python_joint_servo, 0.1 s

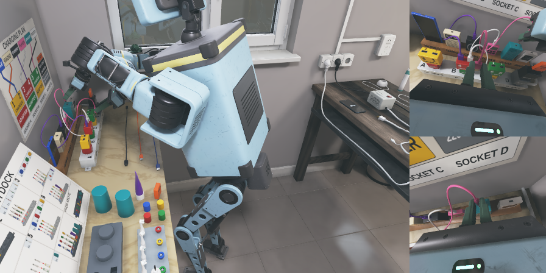R joints 95 7 -70 52 -119 49 9, 738 4 966, 57 41 -71, 57 -82 -2, 10. L joints 128 -9 -128 96 -116 94 143, 526 38 966, 71 49 -50, 57 -82 -1, 15. Torso joints 454. Base. Camera -304 855 1580, 30 -76 -58, -93 -38 2
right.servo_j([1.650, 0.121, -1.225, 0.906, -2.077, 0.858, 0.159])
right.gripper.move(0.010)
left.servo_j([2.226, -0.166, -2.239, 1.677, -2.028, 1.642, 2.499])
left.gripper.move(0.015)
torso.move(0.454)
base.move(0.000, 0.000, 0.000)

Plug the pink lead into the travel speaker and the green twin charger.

right.servo_j([1.647, 0.122, -1.227, 0.906, -2.079, 0.854, 0.158])
right.gripper.move(0.000)
left.gripper.move(0.000)
